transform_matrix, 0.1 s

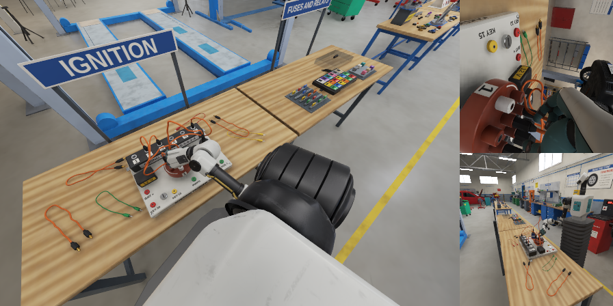R 471 -213 154, 81 -23 -55, 26 97 -2, 18, tips 15 24 124, 15 70 125, 6 43 73, -10 41 64, -21 39 59. Base. Head -52 55. Camera 33 -61 736, 35 -45 -82, -79 -61 0
matrix: -0.532 0.258 0.806 0.471 0.124 0.966 -0.227 -0.213 -0.837 -0.021 -0.546 0.154; gripper: 0.018; thumb: 0.015 0.024 0.124; index: 0.015 0.070 0.125; middle: 0.006 0.043 0.073; ring: -0.010 0.041 0.064; little: -0.021 0.039 0.059
base: 0.000 0.000 0.000
head: -0.913 0.961

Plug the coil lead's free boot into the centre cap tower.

matrix: -0.532 0.258 0.807 0.471 0.124 0.966 -0.228 -0.213 -0.838 -0.021 -0.546 0.154; gripper: 0.019; index: 0.014 0.074 0.125; middle: 0.006 0.043 0.074; ring: -0.010 0.041 0.065
